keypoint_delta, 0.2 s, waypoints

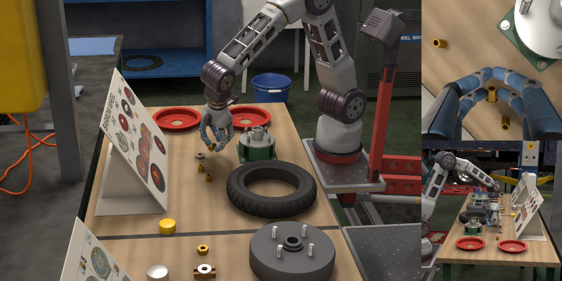R 11 813 1558, -1 96 26, 76 18 -63, 0, tips 18 -5 146, 18 8 146, -18 16 147, -18 -16 147. Base. Camera 866, 0 46 89, 100 1 0

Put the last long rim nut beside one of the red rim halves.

R477509499494475552498478560t500502499i500496498m500495498r500507498 B500500500
